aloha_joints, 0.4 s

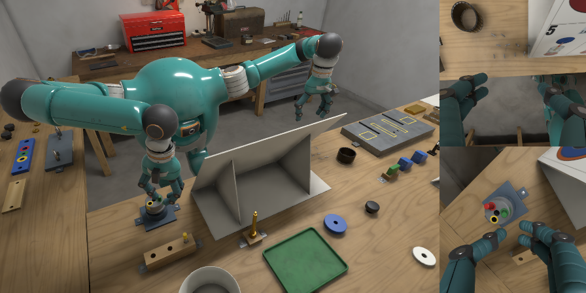R joints 143 59 -97 97 117 -92 0, 489 -129 113, -8 -13 -99, 44 88 -15, 17, tips 0 -18 145, 12 17 147, -12 15 146. L joints 126 122 -72 120 -63 106 -60, 337 425 159, -1 -1 -100, 0 -100 1, 74, tips 0 46 145, 12 -45 146, -12 -45 146. Torso joints 359. Base. Camera 930 -119 603, -74 25 -62, 33 94 -1
[2.200, 2.131, -1.263, 2.095, -1.108, 1.856, -1.040, 0.59, 0.000, 0.046, 0.145, 0.012, -0.045, 0.146, -0.012, -0.045, 0.146, 2.499, 1.022, -1.699, 1.693, 2.050, -1.612, 0.007, 0.13, 0.000, -0.018, 0.145, 0.012, 0.017, 0.147, -0.012, 0.015, 0.146, 0.359, 0.000, 0.000, 0.000]

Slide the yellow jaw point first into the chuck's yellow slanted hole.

[2.199, 2.131, -1.264, 2.095, -1.108, 1.855, -1.040, 0.59, 0.000, 0.046, 0.145, 0.012, -0.045, 0.146, -0.012, -0.045, 0.146, 2.432, 0.898, -1.680, 1.365, 2.012, -1.565, -0.239, 0.15, 0.000, -0.019, 0.145, 0.012, 0.019, 0.147, -0.012, 0.017, 0.146, 0.359, 0.000, 0.000, 0.000]
